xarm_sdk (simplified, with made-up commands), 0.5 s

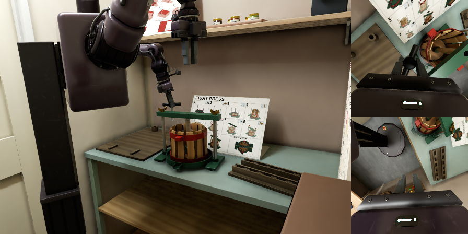R 334 -141 481, 0 0 -100, 99 12 0, 20. L 459 295 257, 25 -5 -97, -20 -98 0, 33. Base. Camera -75 -865 495, 42 88 -23, 90 -44 -5
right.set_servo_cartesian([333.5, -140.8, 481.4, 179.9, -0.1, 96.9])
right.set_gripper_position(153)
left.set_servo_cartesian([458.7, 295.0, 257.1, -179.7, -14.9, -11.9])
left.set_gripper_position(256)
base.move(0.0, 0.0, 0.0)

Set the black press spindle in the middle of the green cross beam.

right.set_servo_cartesian([333.4, -140.7, 481.4, 179.9, -0.2, 96.9])
left.set_servo_cartesian([454.4, 210.2, 344.0, -180.2, -15.2, -21.0])
left.set_gripper_position(0)
base.move(0.0, -0.1, 0.0)
